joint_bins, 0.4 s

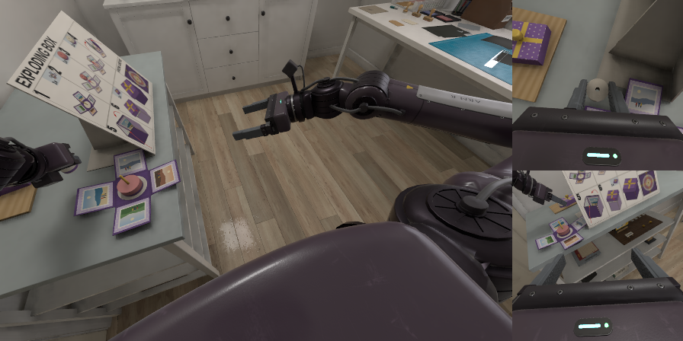R joints 70 95 -75 129 -19 20 -93, 476 -183 127, 51 77 -38, 80 -59 -12, 110. L joints 122 58 -118 116 -60 -22 -32, 583 253 84, 67 5 -74, 8 -100 0, 34. Torso joints 555. Base. Camera 118 -34 455, 51 -27 -82, -46 -89 0

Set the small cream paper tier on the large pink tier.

120 81 121 122 144 134 102 255 133 106 135 168 115 122 170 74 128 128 128 128
